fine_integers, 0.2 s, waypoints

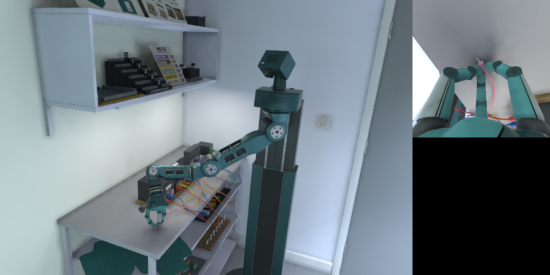R 412 -426 863, 0 0 -100, -71 -71 0, 4, tips 0 -7 148, 14 8 152, -6 3 151. Base. Camera 1442 230 1671, -88 -37 -30, -39 92 4
41226,-42593,86311,29009,-11978,-56,351,0,-699,14831,1447,836,15216,-560,323,15094,0,0,0

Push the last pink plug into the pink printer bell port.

41188,-42517,88697,29011,-11987,-56,275,0,212,14275,-870,-517,13769,1469,-820,13570,-2,0,-1
